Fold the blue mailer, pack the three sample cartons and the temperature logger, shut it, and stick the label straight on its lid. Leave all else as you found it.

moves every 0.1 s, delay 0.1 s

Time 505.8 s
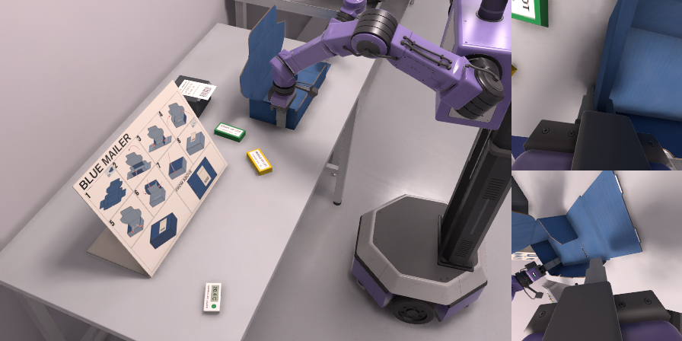C546 R563751627455577454554564555000e643648672 L520763557499600500542500591013e568656512

R510510463
R492511461500499500500
R478508474500495500500
R470504491500491500500
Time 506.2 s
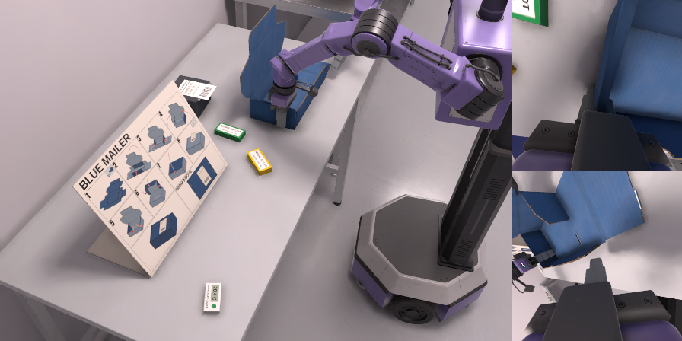C546 R566754617455577454554564555000e637649671 L520763557499600500542500591013e568656512

R468501504500488500500
R470499508499486500500
R472499506499486500500
R472499502500486500500
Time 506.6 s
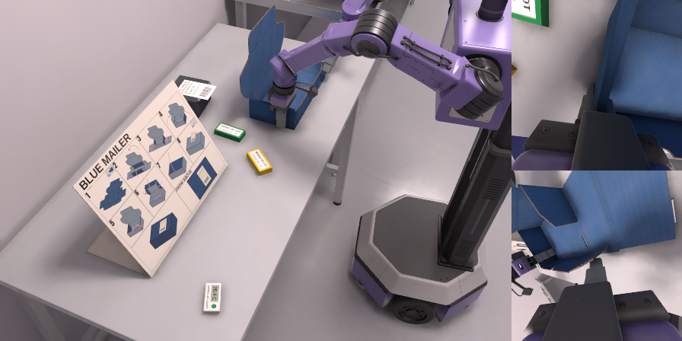C546 R557755617461577449547564561000e631653669 L520763557499600500541500591013e568656512

R472499497500486500500
R473498493500485501500
R475499488500485501500
R477499484500485501500
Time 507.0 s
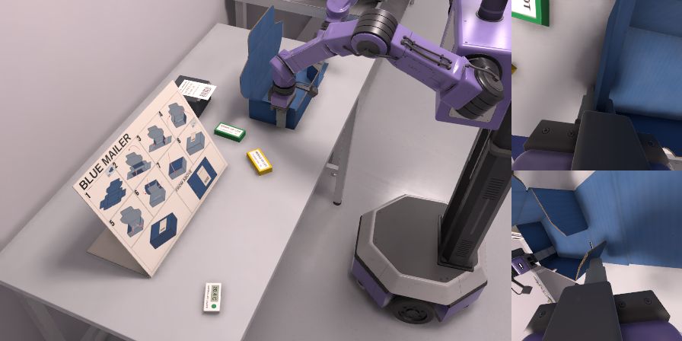C546 R549754616470577444537564567000e624657667 L520763557499600500540500591013e568656512

R481499481500486500500
R484499480500486500500
R488499479500486500500
R491500479500486501500
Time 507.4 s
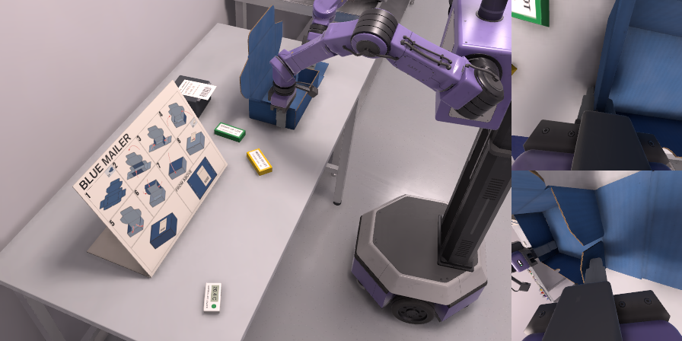C546 R544754612477577440528564572000e618659664 L520763557499600500541500591013e568655512

R494500478500486501500
R497500478500486501500
R501500477500485500500
R504500477500486500500
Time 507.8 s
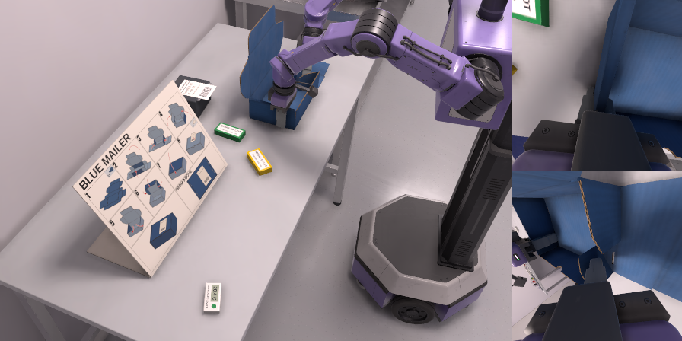C546 R541754605487577437515564575000e612662659 L520763557499600500542501591013e568655512

R508501477500488500500
R511500482500491500500
R514494507
R515488535500499500500
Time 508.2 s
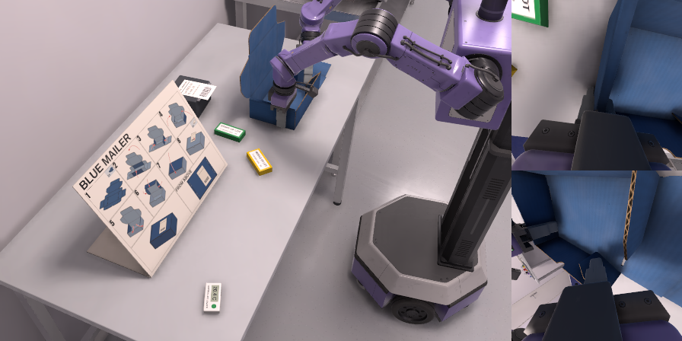C546 R543754598495577436506564577000e610662657 L520763557499600500542500591013e568656512

R514484558501504500500
R515484568502509499500e538489531
R514485571503514499500
R514486573504517498500
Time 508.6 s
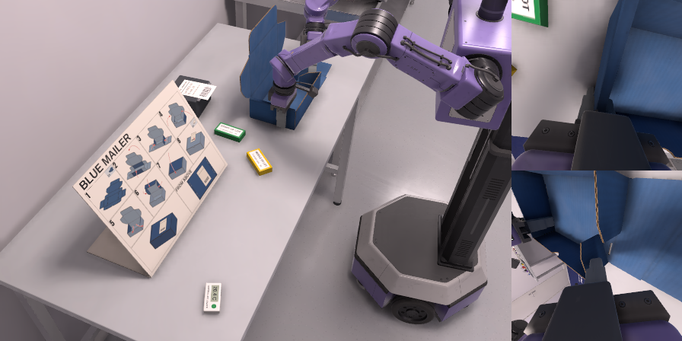C546 R548750614493578437509563577000e620659665 L520763557499600500542500591013e568656512

R514487573504519498500
R514490573504520498500 L500500499500500500500
R513498571504518499500 L499500499502500499500
R513508567504516499500 L499500499505500498500
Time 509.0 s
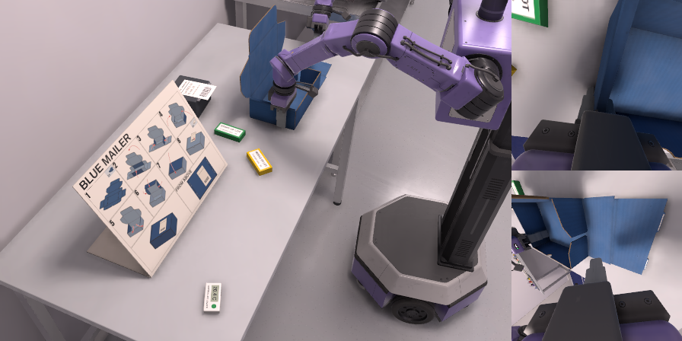C546 R552746635482580443524560576000e633655672 L520763557499600500542500591013e568656511

R511525561 L499500499508500496500
R509538553502507499500 L500500500510500495500
R507535537 L499500499510500495500
R503524520500501500500 L499500499509500496500
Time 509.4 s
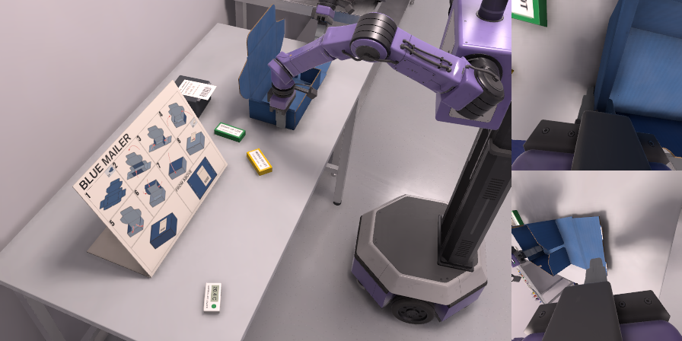C546 R555753653477582447533558575000e636661676 L520763557503600507542492591013e566657506

R498512500496500502500 L499500499507500497500
R493506485491500504500 L500500499
R489505475485500507500
R487504472482500509500
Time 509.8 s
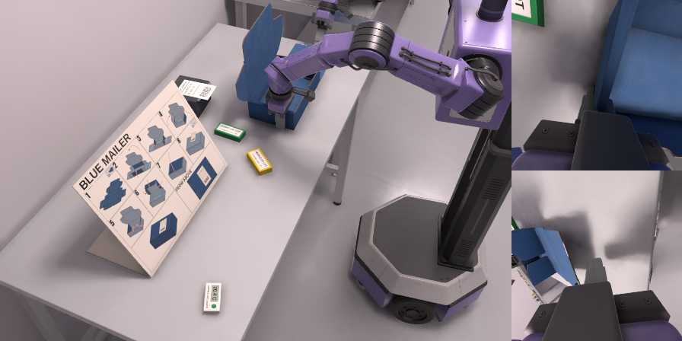C546 R555757654475579443532562572000e635666678 L519762557506599514541485590013e565658502

R487504473482500509500
R488503475484501508500
R491502482489501505500
R495501489493501503500
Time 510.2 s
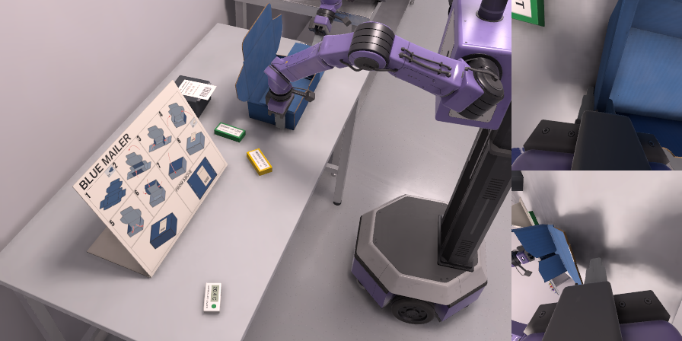C546 R551759646469565431527576559000e635674680 L519762557506599514541485590013e565658502

R498500495
hold
hold
hold
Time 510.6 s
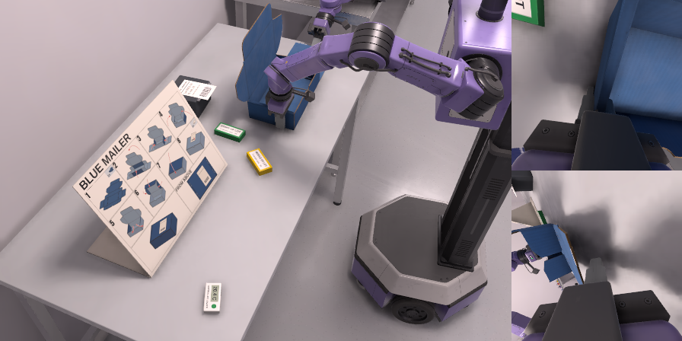C546 R550759644467561428526579556000e635675680 L519762557506599514541484590013e565658502

hold
R498486495502500499500 L501500501497500501500
R496473489503500499500 L501500501494500503500
R492461482505500498500 L501500501492500504500
R490458478505500498500 L501500500491500504500
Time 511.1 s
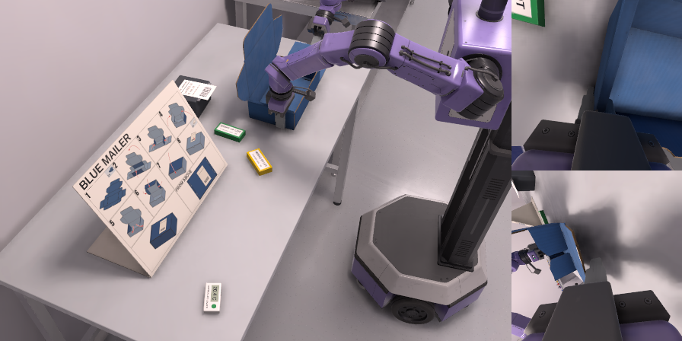C546 R549753642468563430526577558000e636671679 L519763557504599510541489590013e566657505

R489461474506500497500 L500500501491500504500
R488465472506500497500 L500500500491500504500
R487470470506500497500
R486473469506500498500 L500500500495500502500
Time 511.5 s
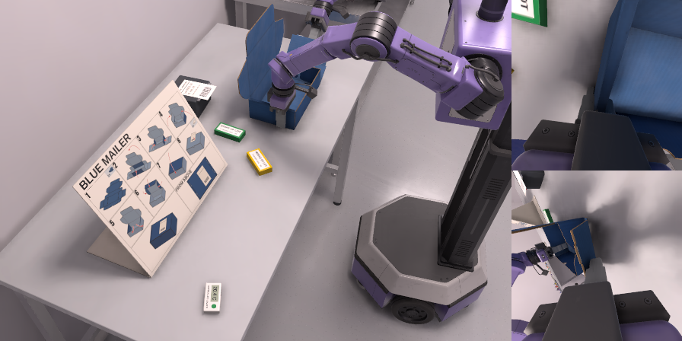C546 R545742634470569434529573562000e633661675 L520763557500600502541498591013e567656510

R485477467505499498500
R485480465505500498500
R484485463505500497500
R484489463505500497520
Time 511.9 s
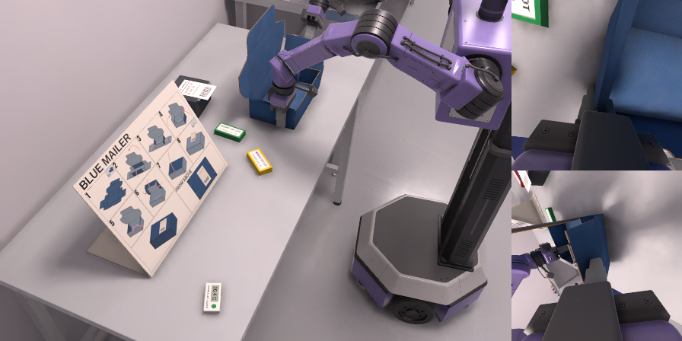C546 R541736624472573438530568566000e628654668 L520763557500600500542500591013e568656512

R486494469506500497500
R490499476508500497528
R493505484509500497500
R495510489509500497518
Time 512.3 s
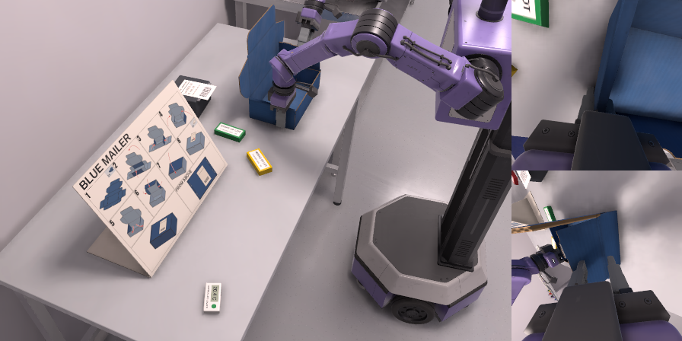C546 R537735616474578443533562571039e622649660 L520763557499600500542500591013e568656512

R496514491509500496500
R497516491509500496509
R497519492508500496500
R496520491507500497500
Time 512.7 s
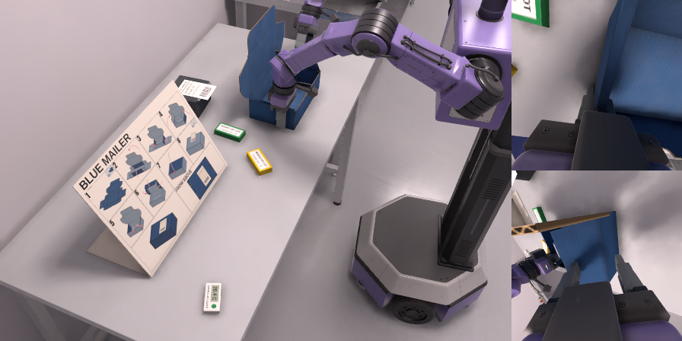C546 R536739613477584451535554576067e617647654 L520763557499600500541501591013e568655512

R496520490506500497500
R495519489505500498492
R496519490505500498500
R497519492506500497500
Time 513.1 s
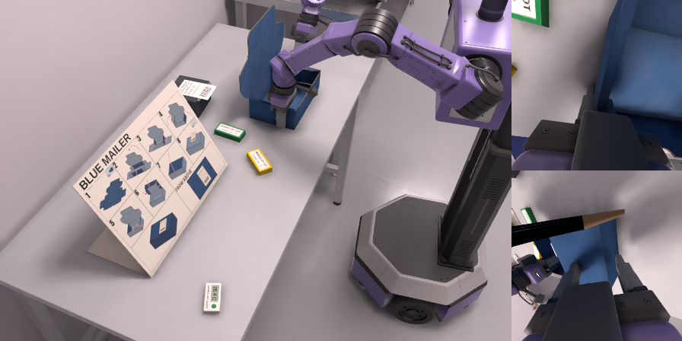C546 R534745610479587455536549579066e613648649 L520763557499600500542500591013e568656512

R498520494509500496500
R499520496512499495500
R500520498516499493500
R500519501519499491495
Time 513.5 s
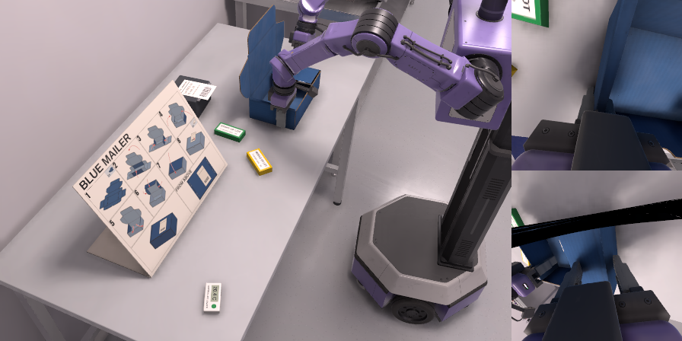C546 R534751609484592464538539584059e608648641 L520763557499600500542500591013e568656512

R501518502521500490500
R502517504523500490491 L500500500500500500500
R502517504526500489500
R502517505528500488500e483515442
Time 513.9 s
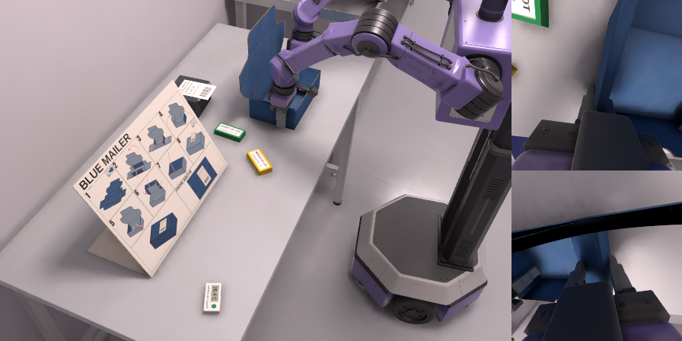C546 R534756609494599486541516590046e603649625 L520763557499600500542500591013e568656512

R503517507530500487500e484522450
R504517510528500488500e485526463
R505514511521500491500e489522479
R504509511513500495484e494513493
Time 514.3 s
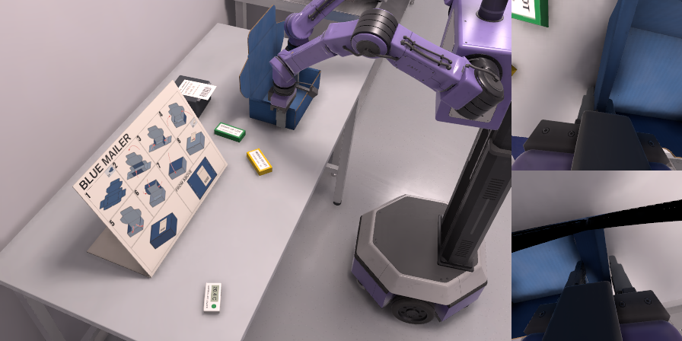C546 R535761612507599513541485590046e598655613 L520763557499600500542500591013e568656512

R504504509505500498500e498504503
R504503509501500500460
R503503508501500500490
R503504505501501500490
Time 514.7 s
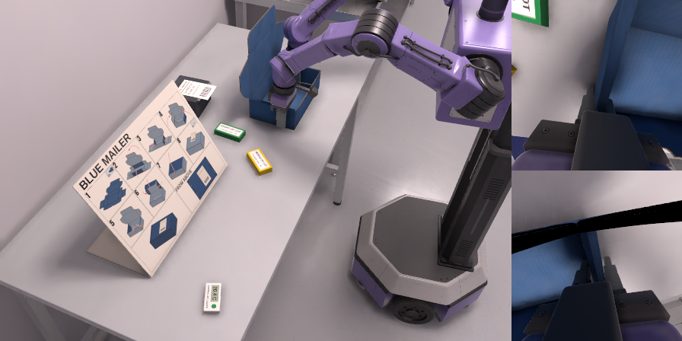C546 R536761614507599515540484590022e598655615 L520763557499600500541500591013e568656512

R501504503502500499490
R501501502501500500490
R501501502502500500490
R501501502502500499490
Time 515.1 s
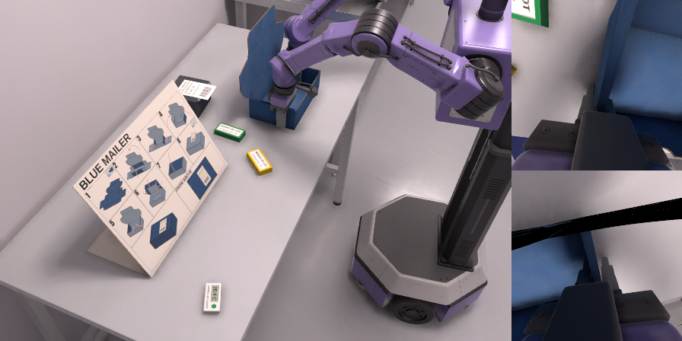C546 R536761614506599513541485590019e598655616 L520763557499600500542500591013e568656512

hold
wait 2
R501500501501500500504
R501500501500500500500
R500501500498500501500
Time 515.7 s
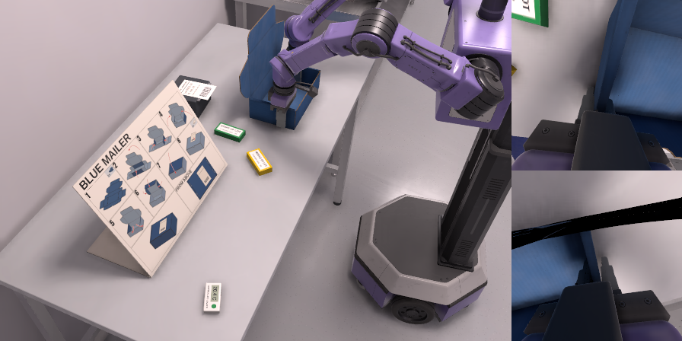C546 R536761614506599513541486590019e598655617 L520763557499600500542500591013e568656512

R500503500496500502500
R499505499494500503500
R499506499493500503504
R499508498493501503500
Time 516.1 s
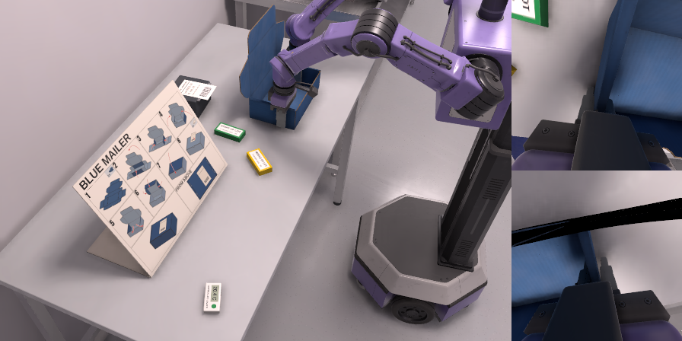C546 R536762614503600507541493591016e599654620 L520763557499600500541500591013e568656512

R499508498494501503504
R500508499
R500508500498500500504
hold
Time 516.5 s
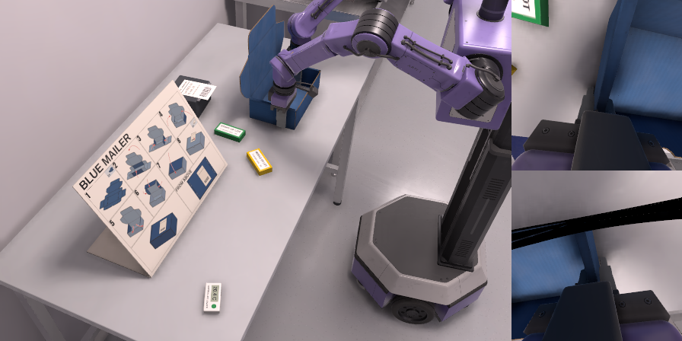C546 R536762613500600501541499591014e599654622 L520763557499600500541500591013e568656512

hold
hold
R509503512500500499490 L508500511
R518500523 L516500523
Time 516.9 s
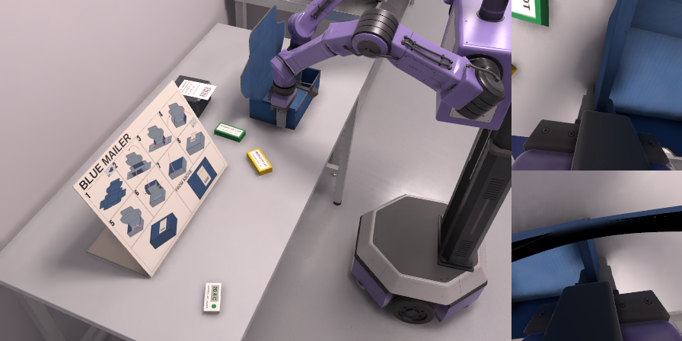C546 R536762613500600501541499591013e599654623 L520763557499600500541500591013e568656512

R526500534 L525500533
R530499539 L529499539
R531499540 L530499539
R529499537 L528499537
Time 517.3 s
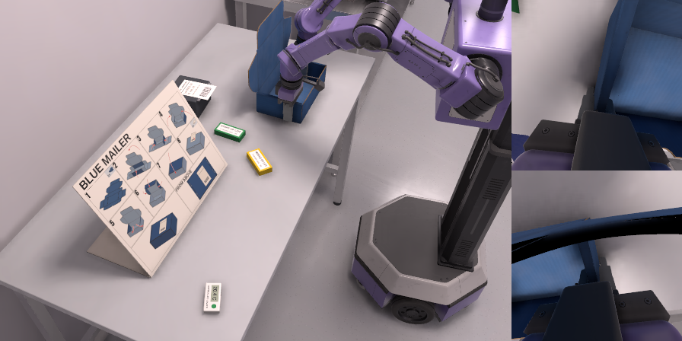C546 R544762624500600501541499591013e604648629 L528762568499600500541500591013e571654519

R521500527 L521500526
R513500516
hold
hold
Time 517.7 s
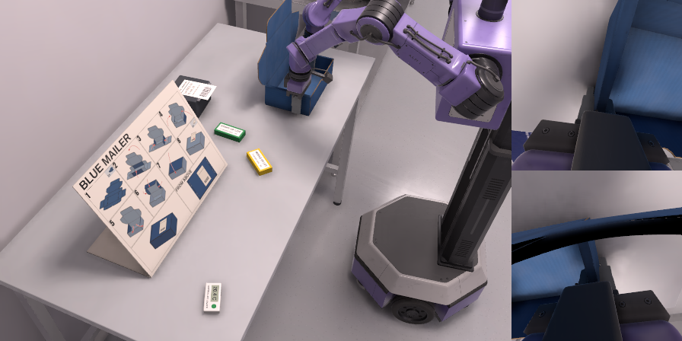C546 R549762630500600501541499591013e606646633 L533762574500600500541500591013e573654524

R501500501 L500500500
hold
R501500501500501499515 L500500500500500501515
hold
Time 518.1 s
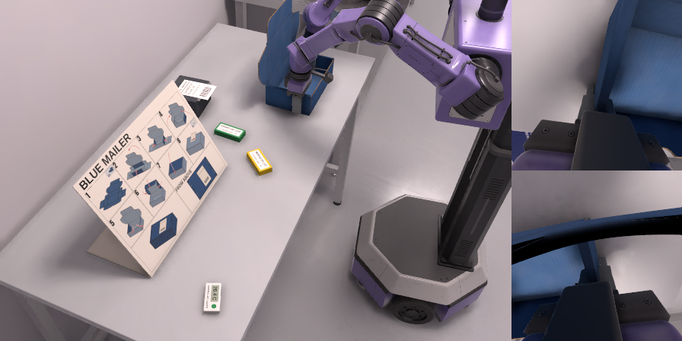C546 R549762631500600501541499591024e606646633 L533763574500600500541500591027e573654524

hold
R500500499500500500500
R500497500 L500496500
R500480500 L500479501e502490492
R500460500 L500459501
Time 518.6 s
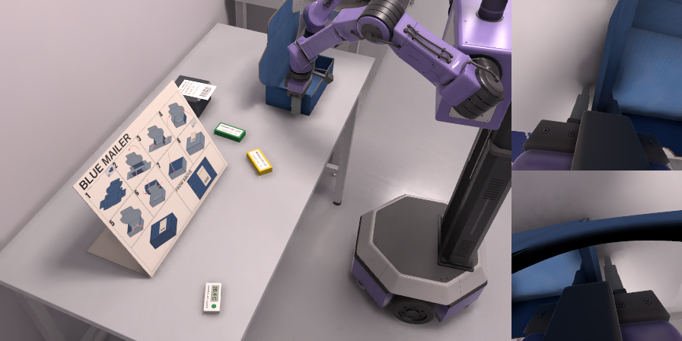C546 R549762631501600501542499591028e607645633 L533762574499600500541500591028e574653523

R500442500e526471503 L500442500
R501437499501500499500e527470500 L498437500499500500500
R503449499507500497500e518477486 L487449505492500503500
R504467498514499494472e505485470 L475467510485500505472
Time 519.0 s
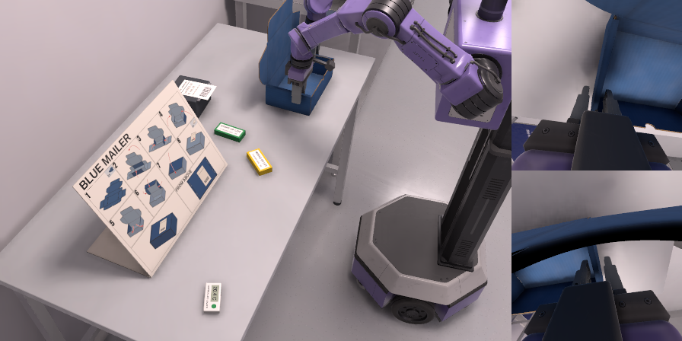C546 R549746631500600501541499591028e614637633 L533746574498600500541501591028e577645519

R503487499514500494500 L475487511485500505500
R501500499510500495500 L483501508
R500509500 L492509504
R501513500 L498513501
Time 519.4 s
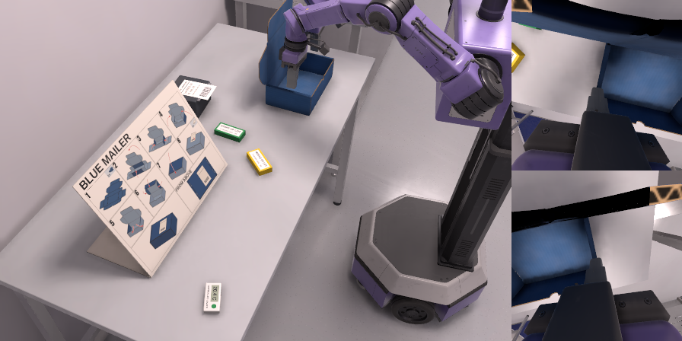C546 R550741630506599514541485590000e613636625 L526742577494599487541515590000e578650528

R501514500 L500514500
R500514500 L500515500
R499513499 L500513501
R499511499 L500512501
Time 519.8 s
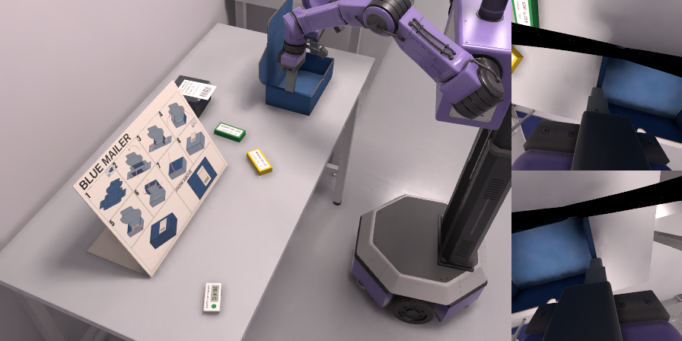C546 R550745630506599515541484590000e611637625 L526745577494599486541516590000e577651529

R499511498 L501512502
R499511498 L501512502
R499511498
hold
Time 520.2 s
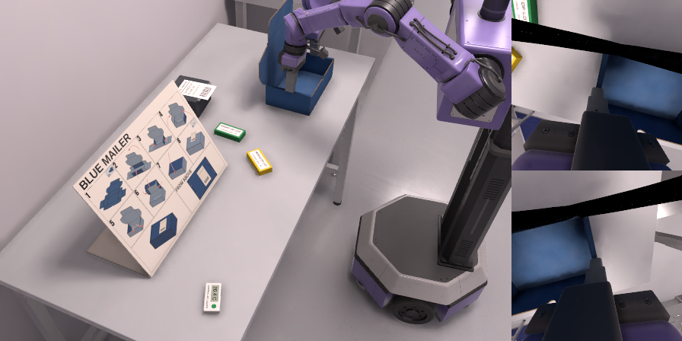C546 R550745630506599515541484590000e610638624 L526745578493599486541516590000e577652529

hold
hold
hold
hold
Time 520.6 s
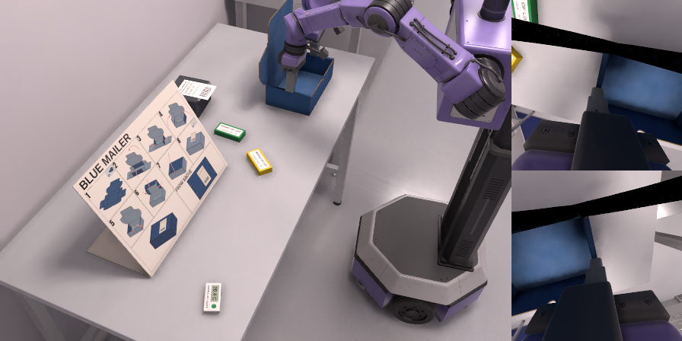C546 R550746630506599515541483590000e610638624 L526745578492599486541516590000e577652530

R501494499 L497494495501500499540
R506481501498499499500 L493480486501501499540
R520476508497498497500 L484475470503501501540
R535477514496496496500 L477474456505501503540
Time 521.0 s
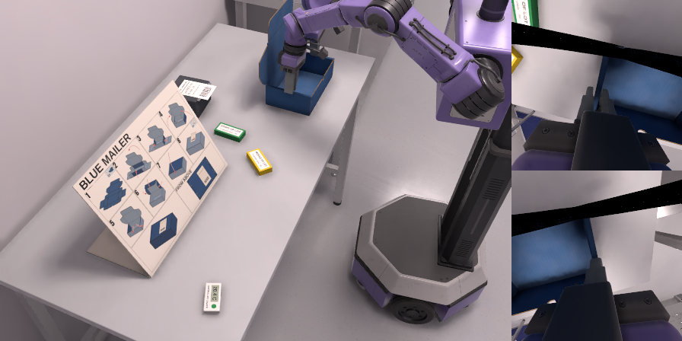C546 R550745630507599515541484590000e611637624 L526745577493599486541516590030e578651528

R550486515495493496500 L474482445507501503500
R558494513494489496500 L471490440507502503500e491484448
R560499506493486498500 L467495440507502503500e490490447
R560499498492482501500 L463498442507502504500e489497449
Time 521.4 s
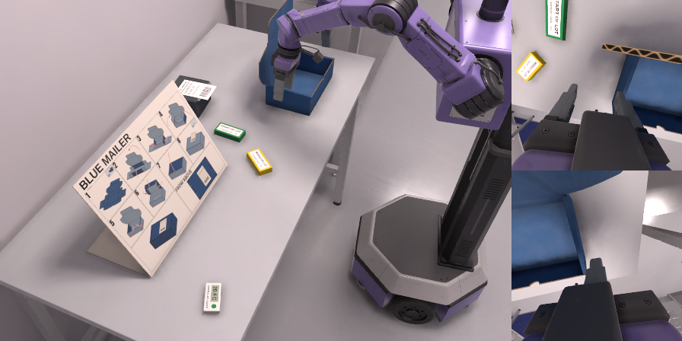C546 R565739634509599510533487594000e624628632 L517738560490599493542511590070e576643512

R559497486491478505500 L456502452507502504500
R555494478491476508500e557483527 L448507465507502504500
R540495479493481508500e545489520 L440513482507501504500
L435519496506501504500
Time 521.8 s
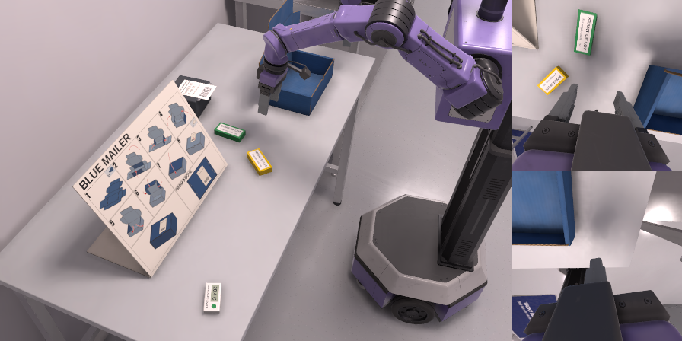C546 R582738631503600503512497599000e640623639 L504738546486599501544505590070e570648502

L432522507506501504500
R502501498499498500500 L434522511506502504500
L451517509
L472510506504501503500
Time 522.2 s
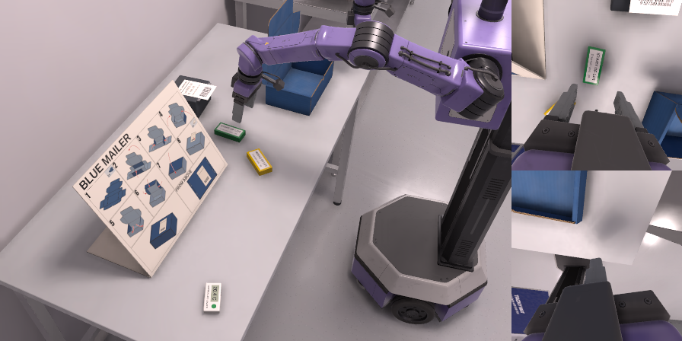C546 R585738628499600500505500600000e643622641 L484744547484598507545501589070e563666506

hold
hold
hold
hold
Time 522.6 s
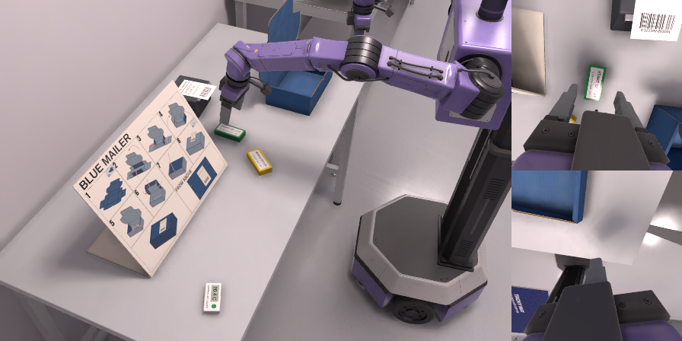C546 R586738628499600500505500600000e643622641 L479746548482598509545500589070e562670507

hold
hold
L499513499
L499526499
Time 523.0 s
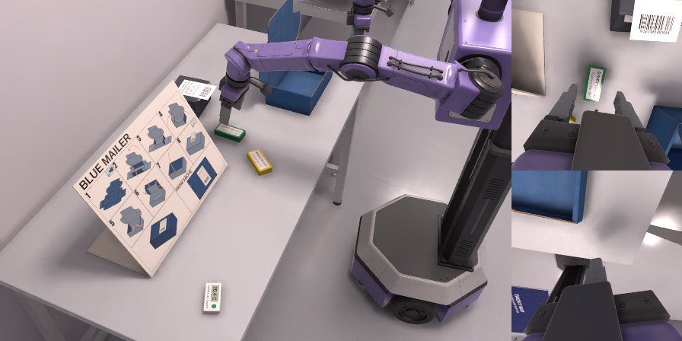C546 R585738628500600500505500600000e643622641 L479746548482598510545500589070e562670507

L498539498
L498543498500501500492
L498540499
L499533499
